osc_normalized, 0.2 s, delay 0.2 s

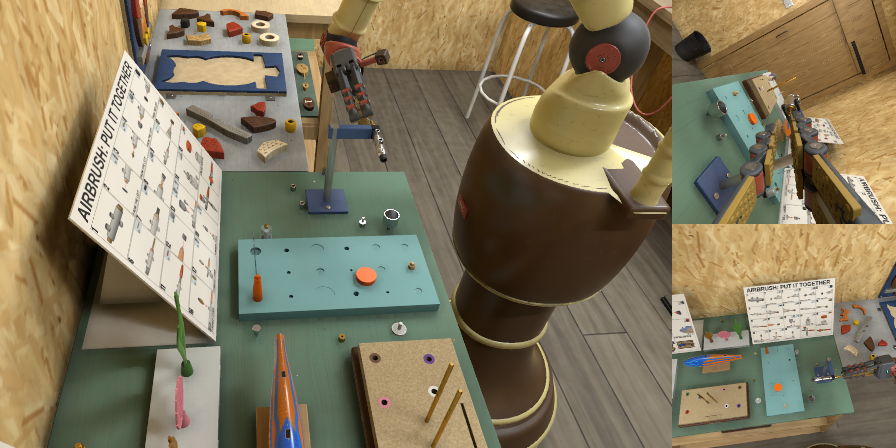R 450 -29 159, -7 100 -6, 39 8 92, 14. Base. Camera 634 854 713, -13 -72 -68, -99 9 10

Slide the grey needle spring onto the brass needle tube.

[0.077, 0.010, -0.137, -0.284, -0.069, 0.035, 0.73, 0.000, 0.000, 0.000]
